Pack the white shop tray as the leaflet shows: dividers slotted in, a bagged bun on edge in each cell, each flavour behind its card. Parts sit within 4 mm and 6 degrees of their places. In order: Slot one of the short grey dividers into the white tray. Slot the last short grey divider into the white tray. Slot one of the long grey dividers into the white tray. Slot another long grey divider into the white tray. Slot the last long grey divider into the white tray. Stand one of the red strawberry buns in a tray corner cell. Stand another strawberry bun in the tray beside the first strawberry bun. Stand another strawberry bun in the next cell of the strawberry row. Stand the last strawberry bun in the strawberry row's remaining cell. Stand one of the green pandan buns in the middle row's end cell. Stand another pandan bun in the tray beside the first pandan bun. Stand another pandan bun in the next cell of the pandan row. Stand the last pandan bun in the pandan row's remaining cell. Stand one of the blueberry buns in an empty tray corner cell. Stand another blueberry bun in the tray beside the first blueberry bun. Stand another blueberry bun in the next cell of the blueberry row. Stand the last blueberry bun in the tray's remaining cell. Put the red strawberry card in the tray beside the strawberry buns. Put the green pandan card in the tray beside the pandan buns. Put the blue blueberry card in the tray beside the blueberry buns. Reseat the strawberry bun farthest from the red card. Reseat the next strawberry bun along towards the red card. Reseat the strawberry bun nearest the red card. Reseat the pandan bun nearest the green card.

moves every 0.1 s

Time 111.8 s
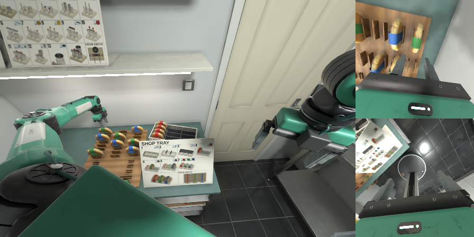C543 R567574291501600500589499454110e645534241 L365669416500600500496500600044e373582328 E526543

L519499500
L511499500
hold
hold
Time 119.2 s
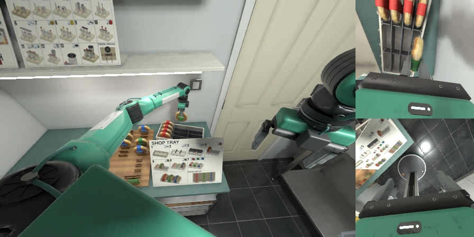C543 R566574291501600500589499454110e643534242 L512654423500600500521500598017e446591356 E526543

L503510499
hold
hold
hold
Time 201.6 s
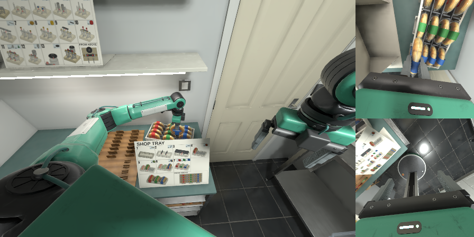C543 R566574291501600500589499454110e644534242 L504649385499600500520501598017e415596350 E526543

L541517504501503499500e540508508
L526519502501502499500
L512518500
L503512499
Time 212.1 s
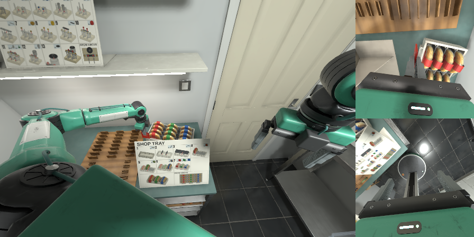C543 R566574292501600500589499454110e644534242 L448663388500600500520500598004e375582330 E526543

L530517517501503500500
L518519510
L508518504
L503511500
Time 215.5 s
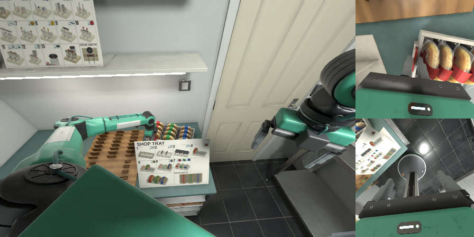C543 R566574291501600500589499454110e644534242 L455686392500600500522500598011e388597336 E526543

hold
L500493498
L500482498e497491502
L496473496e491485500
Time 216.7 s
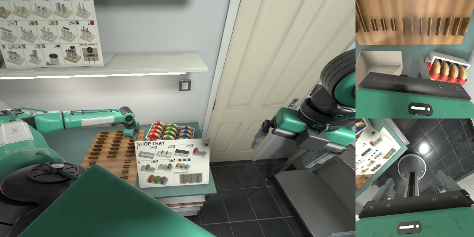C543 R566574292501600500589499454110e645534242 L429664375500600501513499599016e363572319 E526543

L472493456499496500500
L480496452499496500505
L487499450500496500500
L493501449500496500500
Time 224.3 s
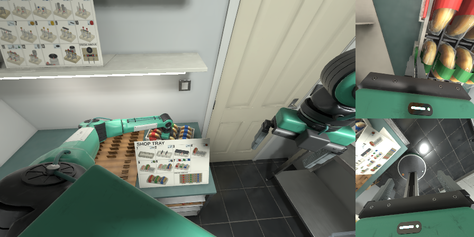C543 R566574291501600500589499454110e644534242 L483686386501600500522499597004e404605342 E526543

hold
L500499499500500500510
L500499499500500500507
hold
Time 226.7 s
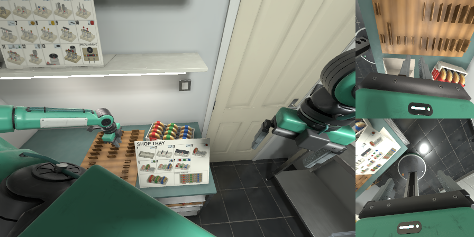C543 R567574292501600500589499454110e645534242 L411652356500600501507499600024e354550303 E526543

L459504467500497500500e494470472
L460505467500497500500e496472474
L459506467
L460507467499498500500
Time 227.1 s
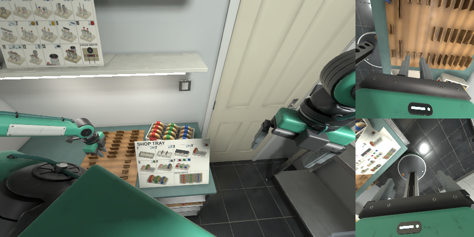C543 R567574292501600500589499454110e645534242 L393656343500600501504499600024e351537291 E526543

L459508467499497500500
L460509467500497501503
L460510468500497501500
L460511468500497500500e501490488
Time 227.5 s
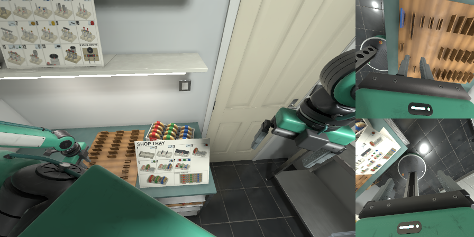C543 R567574292501600500589499454110e645534242 L375660330500600500499500600027e352528284 E526543

L461514468500497500500
L463518469
L466522472500498500500
L475523479
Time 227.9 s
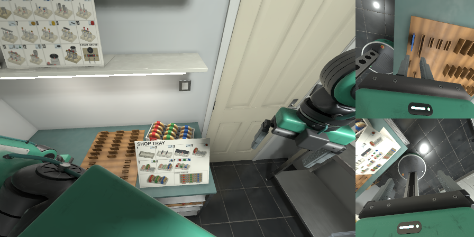C543 R567574292501600500589499454110e645534243 L359669318500600500496500600027e352527283 E526543

L485521487500499501500
L494514494
L499505497
hold
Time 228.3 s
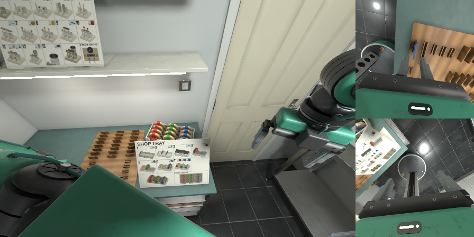C543 R567574292501600500589499454110e645534242 L356675316500600500495500600027e352531286 E526543

hold
L500499499
hold
hold
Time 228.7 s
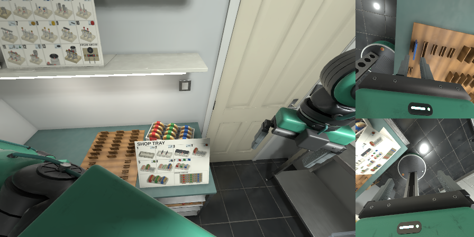C543 R567574292501600500589499454110e645534242 L356675316499600500495500600027e352531286 E526543

hold
L501509499501500499495
L501519499501500499490
L501524499
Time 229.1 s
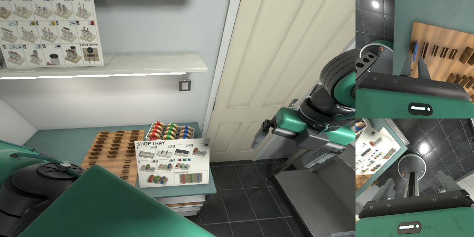C543 R567574292501600500589499454110e645534243 L356681316501600501495499600017e351535289 E526543

L501525500500500500496
L500522499
L500517499
L501508499
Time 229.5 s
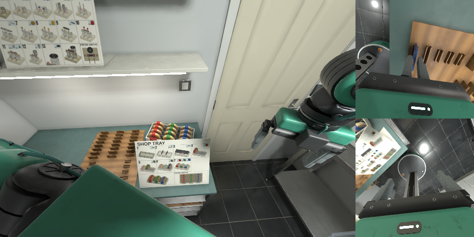C543 R567574292501600500589499454110e645534242 L357690316501600501495499600013e352543295 E526543

hold
hold
L501499498500500500487
hold
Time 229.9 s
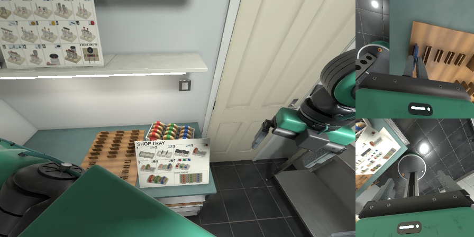C543 R567574292501600500589499454110e645534242 L357690316501600501495499600004e352544296 E526543

hold
L500499499
L500498499
L500489499e498494490
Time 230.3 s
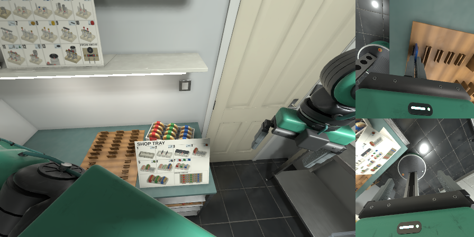C543 R567574292501600500589499454110e645534242 L357689316501600501495500600004e352543295 E526543

L502479499e498483484
L509473504501501500500
L518471510
L530472518500501500500
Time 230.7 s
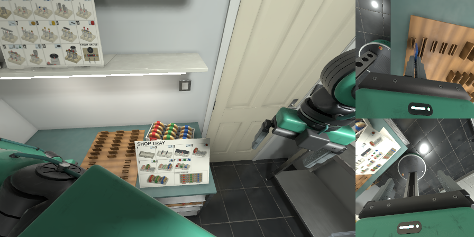C543 R567574292501600500589499454110e645534242 L362678320500600501496499600004e351536289 E526543

L538475524500502500500
L541478528500502500500
L543481528500502499500e498507500
L544483528500503499500
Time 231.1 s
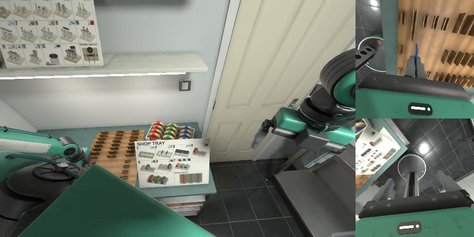C543 R567574292501600500589499454110e645534242 L380668332501600501499499600004e351535288 E526543

L544483528500503500500
L544484528500502500500
L545485529500502500500
L545486529500502500500
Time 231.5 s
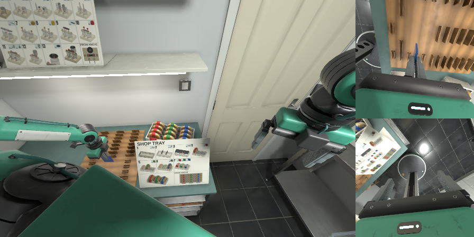C543 R567574292501600500589499454110e645534242 L400662344500600500503500600004e351542294 E526543

L545487529501502500500
L544487529501503500500
L544487529500503499500
L544488528500502499500
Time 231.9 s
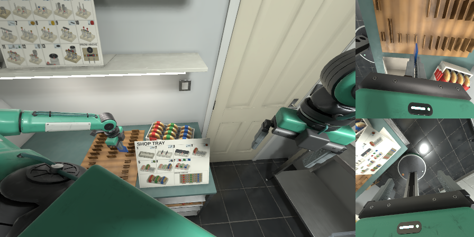C543 R567574292501600500589499454110e645534242 L419656357501600500507500600004e354554304 E526543

L545488528500502500500
L546488529500502500500
L545489529500502500500
L545489529501503500500e526528535
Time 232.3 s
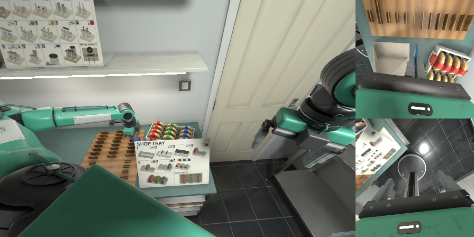C543 R567574292501600500589499454110e644534242 L439652370501600500510500600004e362568318 E526543

L546490527501503500500e531526536
L548492524501502500500e535525536
L550495520500502500500e538524535
L552498516500503500500
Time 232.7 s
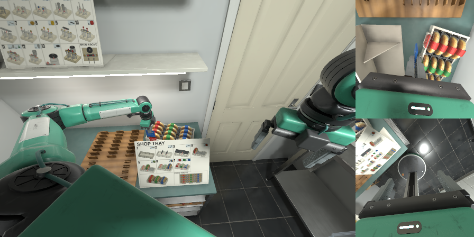C543 R566574292501600500589499454110e644534242 L460649380501600500514500599004e377579333 E526543

L553500513501503500500
L554503508501502500500
L555505504500502500500
L554508499500503500500
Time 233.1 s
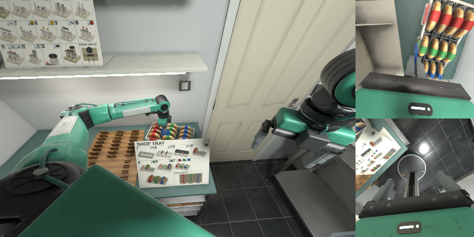C543 R566574291501600500589499454110e644534242 L484651383501600500518500598004e395588344 E526543

L554511496501503500500
L552515494501502499500e545515515
L548519493501502499500e543514512
L539526493
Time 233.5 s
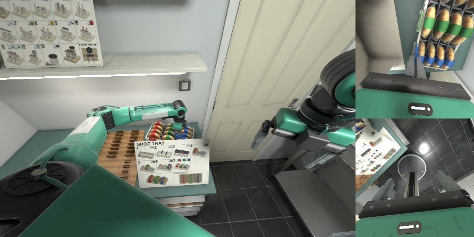C543 R566574291501600500589499454110e644534242 L506659380501600500521499598004e414594350 E526543

L529532494500501500500
L516530496
L506523498
L501512499
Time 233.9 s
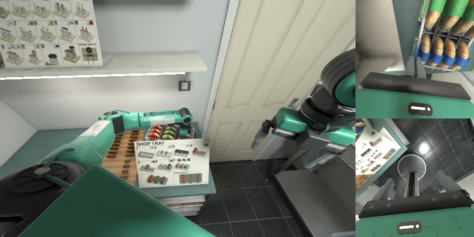C543 R566574291501600500589499454110e644534242 L512671379501600500522500598004e423601350 E526543

hold
hold
L499499499
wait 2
L499499499
L498499499
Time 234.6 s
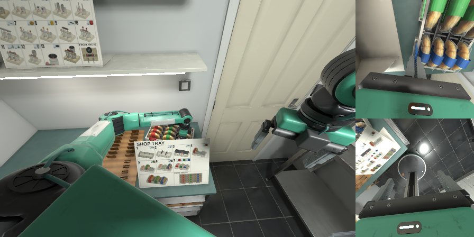C543 R566574291501600500589499454110e644534242 L512671379501600500522500598004e423602350 E526543

hold
hold
hold
L500504499500501500500
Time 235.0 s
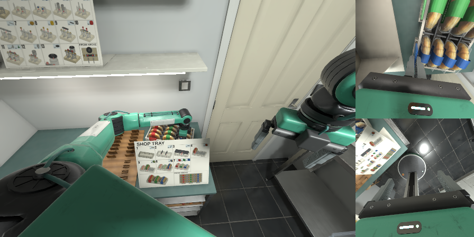C543 R566574291501600500589499454110e644534242 L512672379501600500522500598004e423602350 E526543

L499509499
L499510498500501500500
L500507499
L501505501
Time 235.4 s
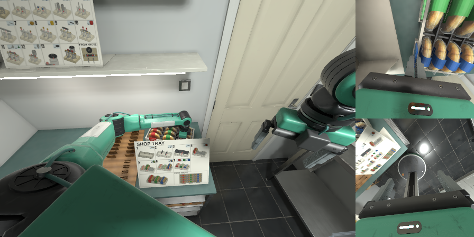C543 R566574291501600500589499454110e644534242 L512676379501600500523500597004e424603349 E526543

L501503503
L500503502
L500504500
L500508499
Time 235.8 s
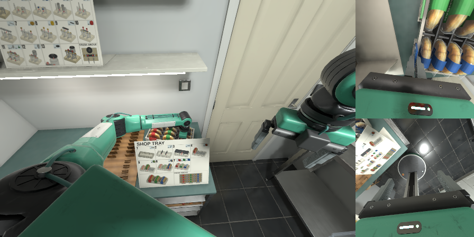C543 R566574291501600500589500454110e644534242 L512678380501600499523500597004e425604349 E526543

L499512499
L499514499501500500500
L499513499
L499510499
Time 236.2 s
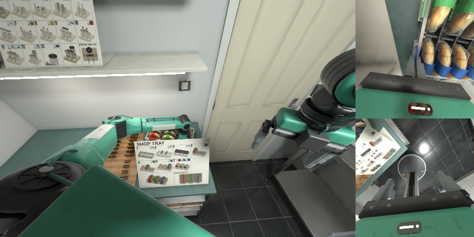C543 R566574291500600500589499454110e644534242 L512684380501600500523499597004e426606348 E526543

L499507499
L499504498
hold
hold
L499499499
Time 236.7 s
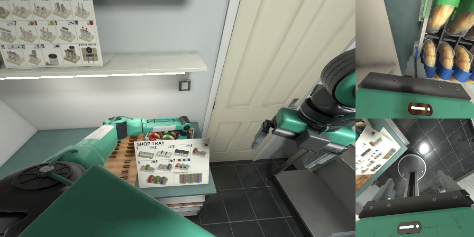C543 R566574291500600500589499454110e644534242 L512686379501600501523499597004e426607347 E526543

L499499499500500500510
L499499499500500500507
hold
hold
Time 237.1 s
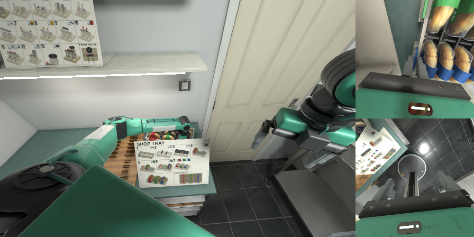C543 R566574291501600500589499454110e644534242 L512686379501600500523499597011e426607347 E526543

L500497499
L500489499
L500479499
L499471499500500500503e497487506
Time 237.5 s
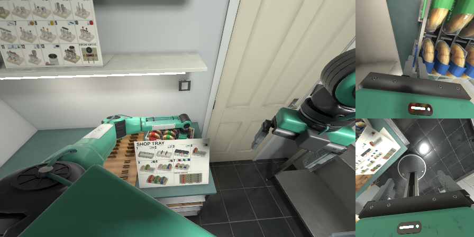C543 R566574291500600500589499454110e644534242 L512680379501600500523499597012e425606348 E526543

L498466500500500500512e496484507
L494461503e493484506
L487459507500500500518e488482505
L475469516
